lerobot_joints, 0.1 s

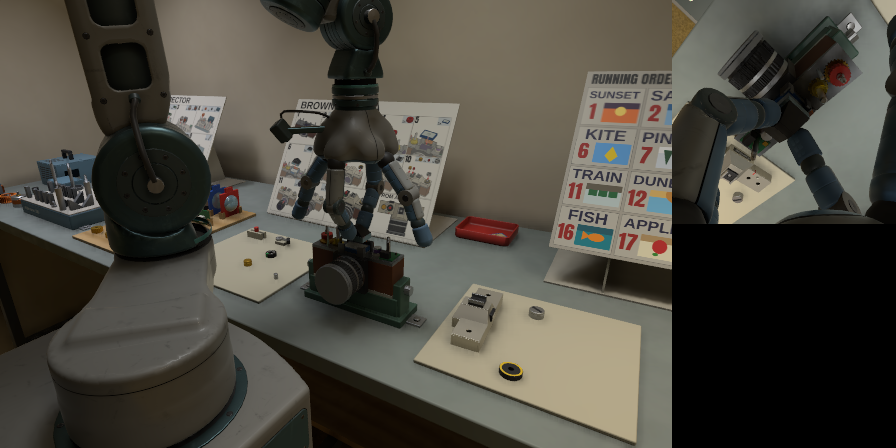R joints -50 79 -11 131 0 61 -31, 386 4 136, 0 0 -100, 100 3 0, 16, tips 0 -17 157, 102 0 154, 0 18 158, -102 0 153. Torso joints 531. Base. Camera -90 -313 350, 75 56 -35, 59 -81 -3
{"j1.pos": -49.9, "j2.pos": 79.4, "j3.pos": -11.1, "j4.pos": 130.6, "j5.pos": -0.2, "j6.pos": 60.7, "j7.pos": -31.0, "grip.pos": 10, "thumb_x.pos": 0.0, "thumb_y.pos": -17.0, "thumb_z.pos": 157.4, "index_x.pos": 102.0, "index_y.pos": 0.0, "index_z.pos": 153.7, "middle_x.pos": 0.0, "middle_y.pos": 17.7, "middle_z.pos": 157.5, "ring_x.pos": -101.7, "ring_y.pos": 0.0, "ring_z.pos": 153.4, "t1.pos": 531.3, "forward.pos": 0.0, "left.pos": 0.0, "turn_left.pos": 0.0}

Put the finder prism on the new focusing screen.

{"j1.pos": -50.0, "j2.pos": 79.5, "j3.pos": -11.0, "j4.pos": 130.9, "j5.pos": -0.1, "j6.pos": 60.2, "j7.pos": -30.6, "grip.pos": 1, "thumb_x.pos": 0.0, "thumb_y.pos": -12.3, "thumb_z.pos": 154.7, "index_x.pos": 101.6, "index_y.pos": 0.0, "index_z.pos": 153.9, "middle_x.pos": 0.0, "middle_y.pos": 8.4, "middle_z.pos": 153.2, "ring_x.pos": -101.5, "ring_y.pos": 0.0, "ring_z.pos": 153.6, "t1.pos": 531.3, "forward.pos": 0.0, "left.pos": 0.0, "turn_left.pos": 0.0}
